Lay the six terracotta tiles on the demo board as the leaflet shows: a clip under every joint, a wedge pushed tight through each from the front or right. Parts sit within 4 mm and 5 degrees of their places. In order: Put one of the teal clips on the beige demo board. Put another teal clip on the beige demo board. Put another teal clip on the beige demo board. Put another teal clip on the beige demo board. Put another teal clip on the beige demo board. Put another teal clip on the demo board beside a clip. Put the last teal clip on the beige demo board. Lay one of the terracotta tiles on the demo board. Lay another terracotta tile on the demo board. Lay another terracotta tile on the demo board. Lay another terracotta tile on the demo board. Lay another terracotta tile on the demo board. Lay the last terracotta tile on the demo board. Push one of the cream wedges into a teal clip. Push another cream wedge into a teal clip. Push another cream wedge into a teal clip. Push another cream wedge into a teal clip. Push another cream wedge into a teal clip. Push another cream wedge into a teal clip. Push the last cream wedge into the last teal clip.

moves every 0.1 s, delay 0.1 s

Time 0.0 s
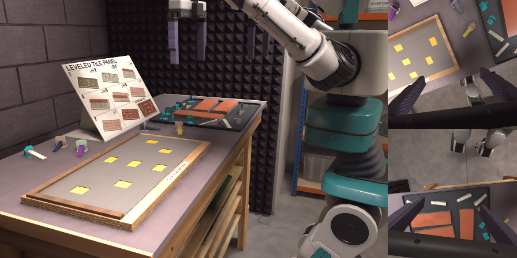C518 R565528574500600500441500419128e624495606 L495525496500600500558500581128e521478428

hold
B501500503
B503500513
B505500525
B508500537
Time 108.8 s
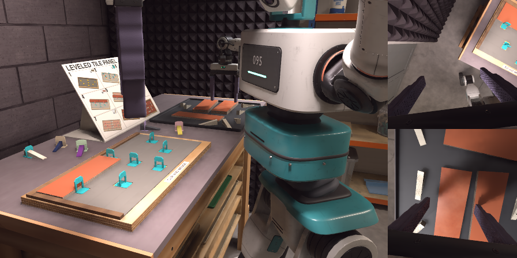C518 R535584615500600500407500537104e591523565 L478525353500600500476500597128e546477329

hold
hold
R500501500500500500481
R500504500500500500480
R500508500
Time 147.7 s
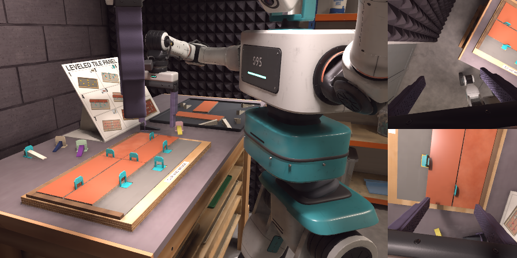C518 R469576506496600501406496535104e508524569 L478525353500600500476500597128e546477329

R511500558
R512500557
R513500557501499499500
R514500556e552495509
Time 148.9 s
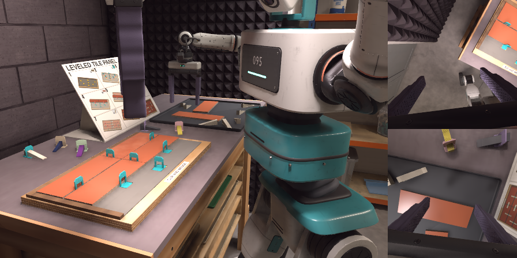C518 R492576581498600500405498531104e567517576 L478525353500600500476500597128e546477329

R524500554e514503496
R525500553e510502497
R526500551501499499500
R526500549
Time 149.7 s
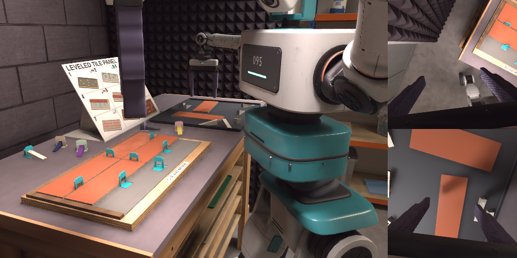C518 R512580620500600499404500529104e571517575 L478525353500600500476500597128e546477329

R502518505e501509500
R500512502e502504499
R499506500
hold
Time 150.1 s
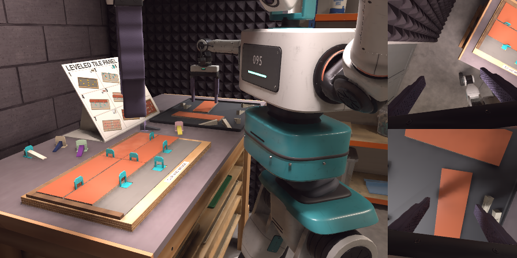C518 R512586621500600500404500529104e571520575 L478525353500600500476500597128e546477329

hold
hold
R500501500500500500483
R500504500500500500481
R500507500
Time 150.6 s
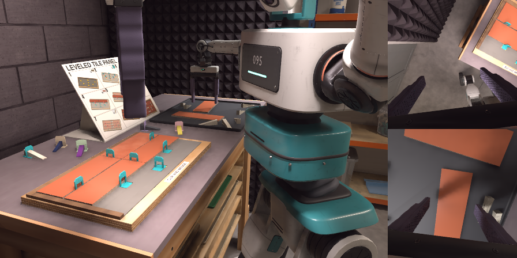C518 R512587621500600500404500529104e571520575 L478525353500600500476500597128e546477329

R500510500
R500512500
R500511500
R500508500
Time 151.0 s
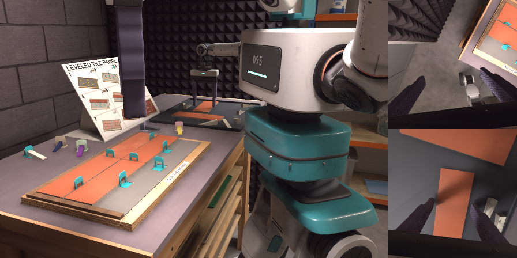C518 R512592621500600500404500529085e571521575 L478525353500600500476500597128e546477329

R500505500
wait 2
R500500500500500500460
R500500500500500500460
R500500500500500500460
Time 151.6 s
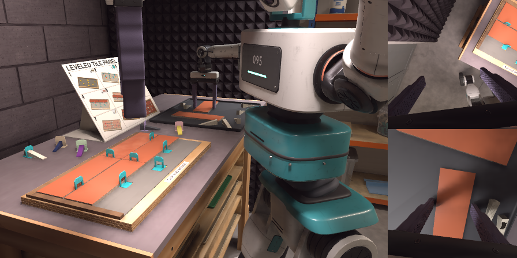C518 R512593621500600500404500529085e571521575 L478525353500600500476500597128e546477329

hold
R500500500500500500460
R500500500500500500490
R500499500500500500490
R500496500500500500490
R500491500
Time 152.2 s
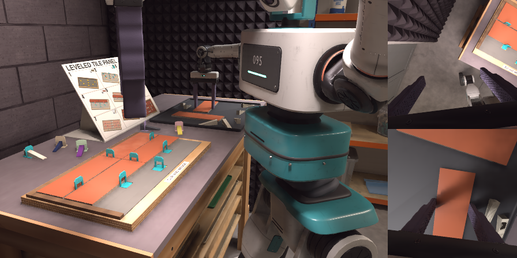C518 R512593621500600500404500529075e571521575 L478525353500600500476500597128e546477329

R500482500
R500474500e500497500
R500470500
R500472500
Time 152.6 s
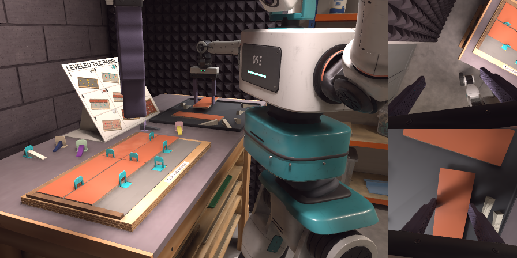C518 R512586621500600500404500529075e571520575 L478525353500600500476500597128e546477329

R500480500
R500488500
R500494500
hold
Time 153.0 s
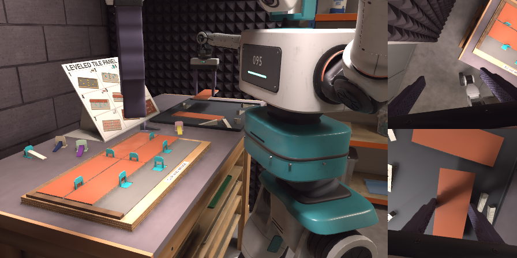C518 R512577621500600500404500529075e571517575 L478525353500600500476500597128e546477329

hold
R498499495
R495499488
R491499477501501500500
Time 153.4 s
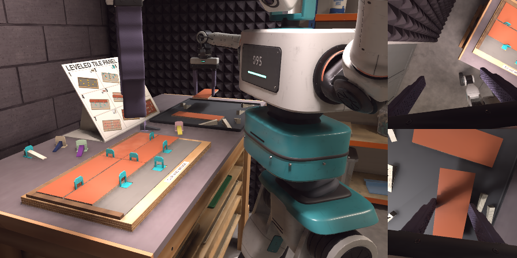C518 R511577619500600500404500529075e571517575 L478525353500600500476500597128e546477329

R486499466
R482499456500500501500e506503498
R480499448e504506499
R480498444
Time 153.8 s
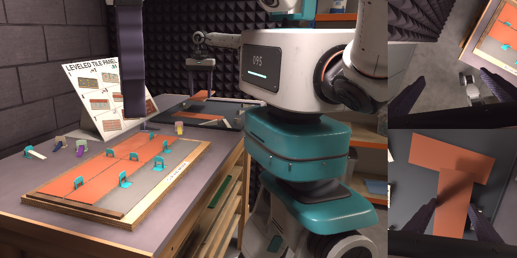C518 R505577603499600501405499530075e574518574 L478525353500600500476500597128e546477329

R479499444499501500500
R480499444
R480499443500501501500e485503505
R481499442
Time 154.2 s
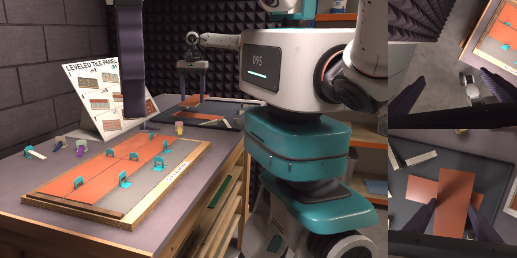C518 R496577578499600501405499531075e570517575 L478525353500600500476500597128e546477329

R482499443
R482499443
R482499443499500501500e464504507
R484499443e458506505
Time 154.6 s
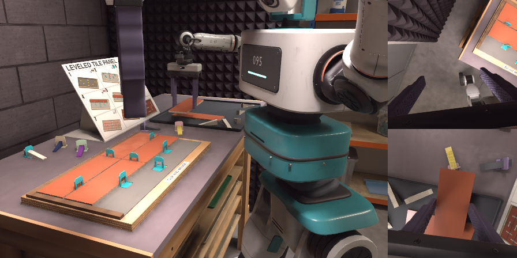C518 R487577553498600502405498532075e556518578 L478525353500600500476500597128e546477329

R484499443500501500500e449505503
R484499442500501500500e443505499
R485499442
R487500442500500501500
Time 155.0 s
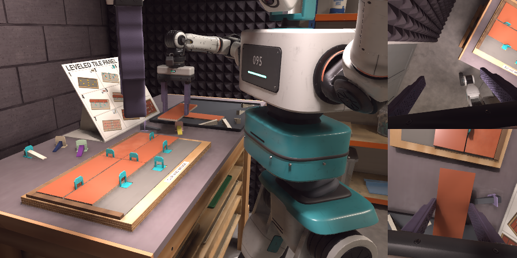C518 R480577527498600502406497533075e531520578 L478525353500600500476500597128e546477329

R487499442
R487499443
R488499443499501501500e440506466
R489499442e444503460
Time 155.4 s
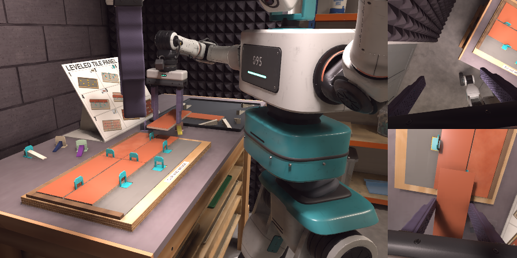C518 R474577502497600502406496533075e502524566 L478525353500600500476500597128e546477329

R489499442
R490499442500500501500
R491499442500501501500
R492499441e466490446
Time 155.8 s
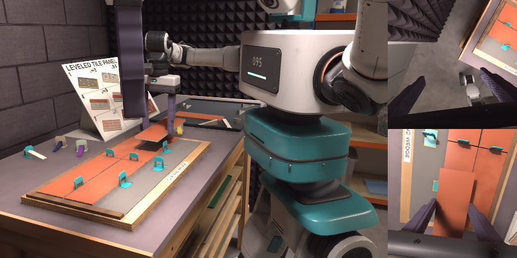C518 R470577476496600503406495534075e481526543 L478525353500600500476500597128e546477329

R491499441e472487446
R492499441500500501500e478492444
R493500441e483496443
R493499441499501501500e488497444
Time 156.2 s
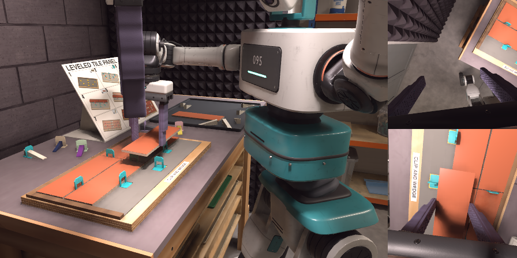C518 R466577449496600503407495535075e470522518 L478525353500600500476500597128e546477329

R494498441499501502500e494496444 Le500501500
R495499441e498496443
R495499443e503496445 Le500502501
R496499450
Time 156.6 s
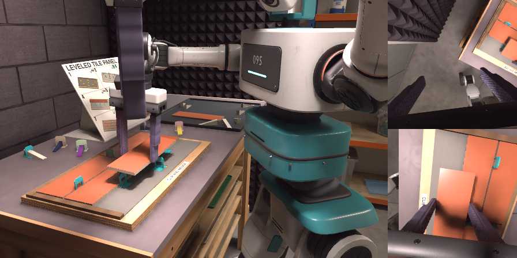C518 R464576423495600503407494536075e469520492 L478525353500600500476500597128e546477328

R496500460
R497498472499501501500
R498499484
R498499493
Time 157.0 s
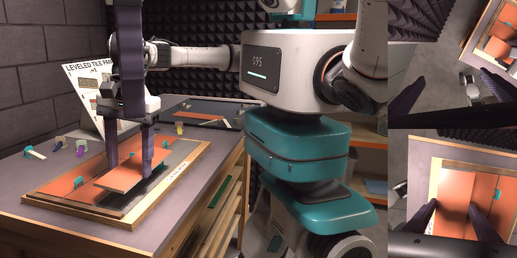C518 R463577408494600503407494537075e472519480 L478525353500600500476500597128e546477329

hold
hold
hold
hold
R501502501501499500500
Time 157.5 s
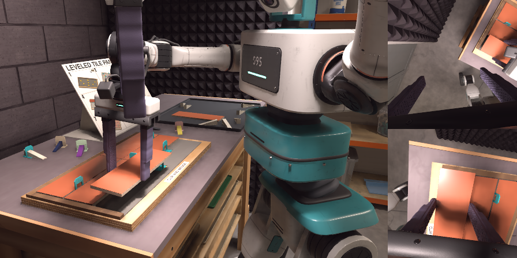C518 R462577406494600502407493537075e472519478 L478525353500600500476500597128e546477329

R501504501
R501508500
R501510500
R501508501
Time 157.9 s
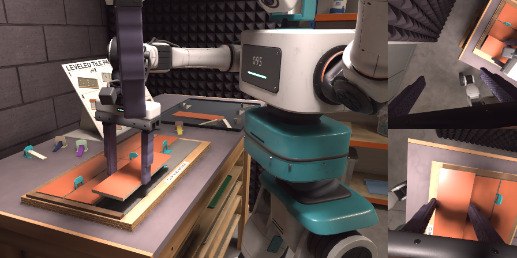C518 R463581406494600503407493536075e472521478 L478525353500600500476500597128e546477329

R500505501
R499506502
R499507503
R499506503
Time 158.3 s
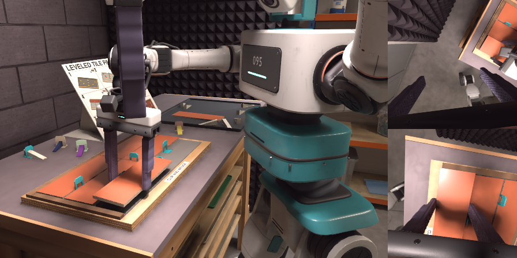C518 R463584407494600503407493536075e472522479 L478525353500600500476500597128e546477329

R499504503
R500503502
R500503500
R500504500
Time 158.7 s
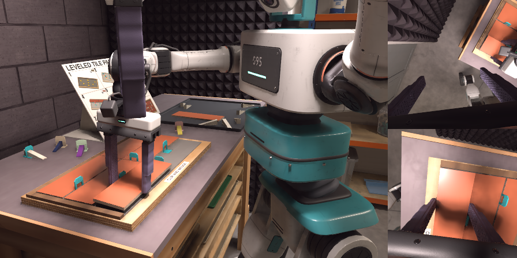C518 R462586407494600503407493536075e471524480 L478525353500600500476500597128e546477329

R501505500
R501504500
R500502500
hold
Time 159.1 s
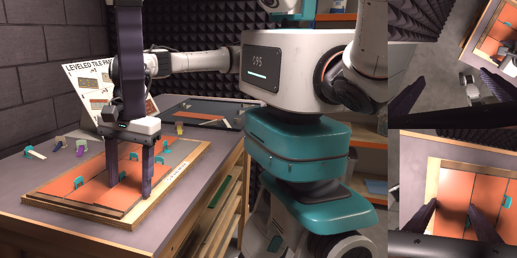C518 R462588407494600503407493536075e471525480 L478525353500600500476500597128e546477329

hold
R500500501500500500514
R500500501500500500511
hold
R500500500
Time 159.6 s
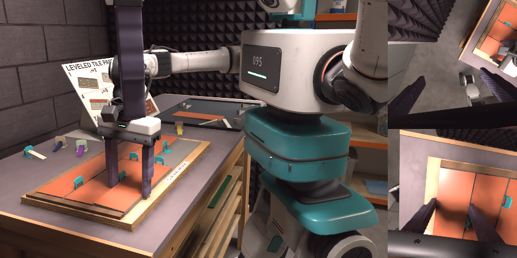C518 R462588407494600502407493536075e471525481 L478525353500600500476500597128e546477329

hold
hold
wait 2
R500495500
R500488500
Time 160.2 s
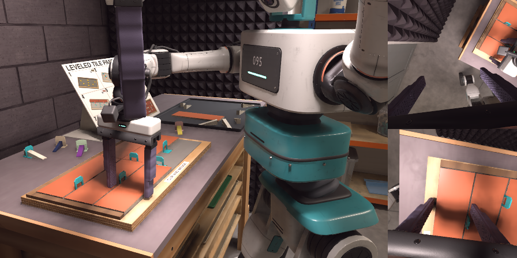C518 R462588408494600503407493536086e471524480 L478525353500600500476500597128e546477329

R501480503500501500500
R501475508500502500507
R501479520500505500500
R502488532500508500516
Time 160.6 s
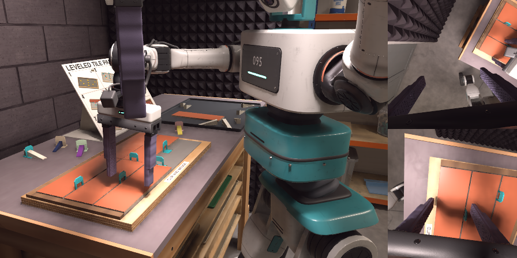C518 R463579410493600503408493538086e470520485 L478525353500600500476500597128e546477329

R503495544499511500500
R505499553499514499500
R506501559499515499500
R506500560500516499500
